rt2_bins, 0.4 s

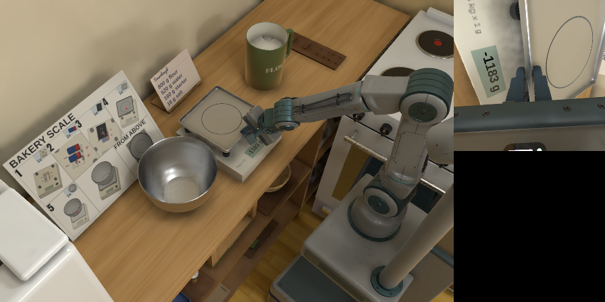R 494 120 99, 57 4 -82, 82 8 57, 11. Camera -37 769 1182, 40 -42 -82, -73 -69 0

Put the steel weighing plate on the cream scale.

0 127 129 120 128 126 128 255
